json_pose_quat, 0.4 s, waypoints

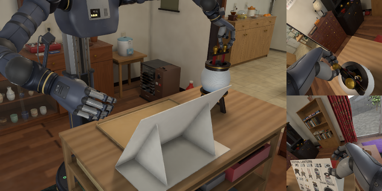R 654 -381 326, 18 86 -48, 98 -20 1, 34, tips 15 23 125, 21 71 125, 4 71 125, -12 72 122, -28 74 109. L 571 403 325, -1 0 -100, -54 -84 0, 15, tips 16 -33 124, 24 -64 125, 6 -63 125, -10 -40 61, -21 -40 54. Base. Camera 1157 -756 618, -64 65 -41, 71 70 1
{"right": {"position": [0.654, -0.381, 0.326], "rotation": [0.318, -0.666, -0.546, -0.396], "gripper": 0.034, "thumb": [0.015, 0.023, 0.125], "index": [0.021, 0.071, 0.125], "middle": [0.004, 0.071, 0.125], "ring": [-0.012, 0.072, 0.122], "little": [-0.028, 0.074, 0.109]}, "left": {"position": [0.571, 0.403, 0.325], "rotation": [0.001, -0.960, 0.280, 0.003], "gripper": 0.015, "thumb": [0.016, -0.033, 0.124], "index": [0.024, -0.064, 0.125], "middle": [0.006, -0.063, 0.125], "ring": [-0.010, -0.040, 0.061], "little": [-0.021, -0.040, 0.054]}, "base": [0.000, 0.000, 0.000]}

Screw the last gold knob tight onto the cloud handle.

{"right": {"position": [0.655, -0.381, 0.326], "thumb": [0.015, 0.022, 0.125], "little": [-0.027, 0.074, 0.109]}, "left": {"position": [0.569, 0.402, 0.325], "rotation": [-0.003, -0.767, 0.641, -0.001], "gripper": 0.000, "thumb": [0.016, -0.049, 0.119], "index": [0.023, -0.055, 0.122], "middle": [0.006, -0.054, 0.121], "ring": [-0.010, -0.041, 0.057], "little": [-0.021, -0.040, 0.053]}}
